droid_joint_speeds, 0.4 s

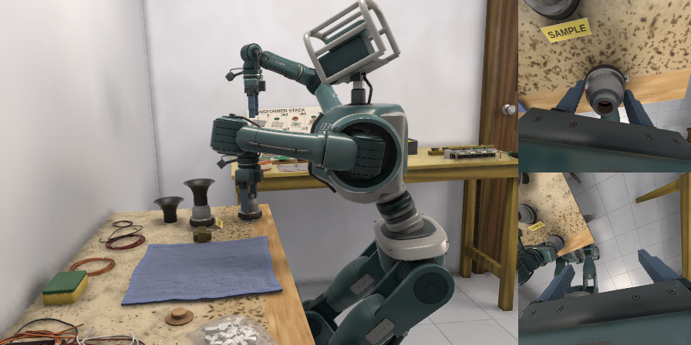R joints 163 60 -132 100 -54 110 -146, 352 -347 319, 0 0 -100, 0 -100 0, 110. L joints 99 -4 -99 93 -82 81 -99, 353 -108 49, 1 0 -100, -24 -97 0, 66. Torso joints 261. Base. Camera 185 1216 422, 10 -98 -20, -99 -9 -4

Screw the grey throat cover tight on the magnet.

[0.00, 0.00, 0.00, 0.00, 0.00, 0.00, 0.00, 0.00, 0.11, -0.02, -0.10, -0.01, 0.12, -0.10, 1.90, 0.40, 0.001, 0.000, 0.000, 0.000]
